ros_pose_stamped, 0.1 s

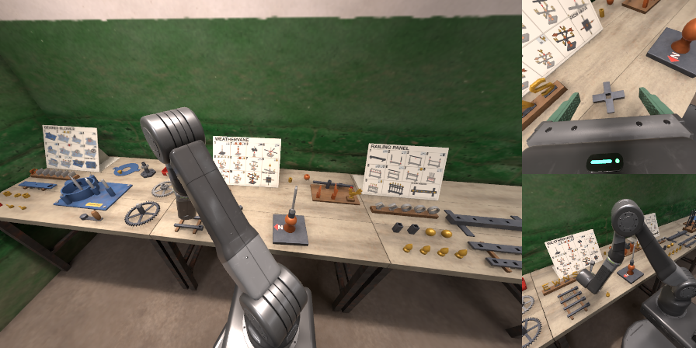R 486 244 104, 51 -52 -68, -72 -70 1, 110. Base. Head 7 38. Camera -83 13 736, 79 10 -61, 12 -99 0
pose: {position: {x: 0.4864, y: 0.2444, z: 0.1044}, orientation: {x: 0.846, y: -0.355, z: 0.365, w: 0.157}}
gripper: {position: 0.1097}
base: {forward: 0.0000, left: 0.0000, turn_left: 0.000}
head: {pan: 0.124, tilt: 0.655}

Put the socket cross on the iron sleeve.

pose: {position: {x: 0.4931, y: 0.2400, z: 0.0774}, orientation: {x: 0.859, y: -0.330, z: 0.365, w: 0.141}}
gripper: {position: 0.1100}
base: {forward: 0.0000, left: -0.0001, turn_left: 0.000}
head: {pan: 0.122, tilt: 0.656}
